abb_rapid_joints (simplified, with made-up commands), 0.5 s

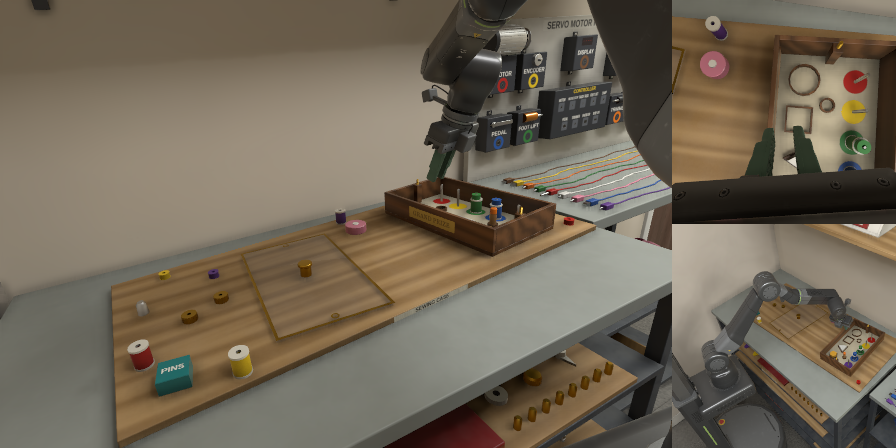R joints 10 54 59 17 50 -44, 738 -136 142, 34 16 -93, 42 -91 -1, 20. Torso joints 522. Base. Camera -4 288 381, 90 -22 -38, -28 -96 -9
MoveAbsJ [10.1,54.0,59.2,16.5,49.7,-43.7], v10, fine, tool0;
g_MoveTo 20.0;
Set_torso [521.8];
Set_base [0.0,0.0,0.0];

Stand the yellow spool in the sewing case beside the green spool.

MoveAbsJ [10.1,53.8,59.5,16.5,49.7,-43.7], v200, fine, tool0;
Set_base [28.4,-63.6,9.8];
